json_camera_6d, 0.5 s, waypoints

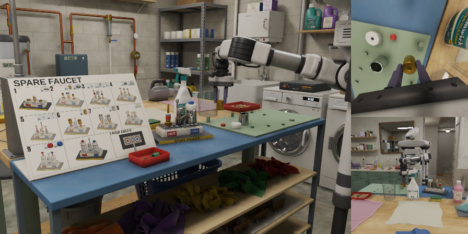R 216 -78 1500, -1 98 21, -90 -10 42, 35. Base. Camera 1208, 1 -98 -21
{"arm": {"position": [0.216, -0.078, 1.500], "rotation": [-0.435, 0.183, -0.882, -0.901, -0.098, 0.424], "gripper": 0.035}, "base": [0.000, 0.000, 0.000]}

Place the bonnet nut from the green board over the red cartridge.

{"arm": {"position": [0.157, -0.113, 1.421], "rotation": [0.544, 0.175, -0.821, -0.839, 0.100, -0.535], "gripper": 0.000}, "base": [0.000, 0.000, 0.000]}
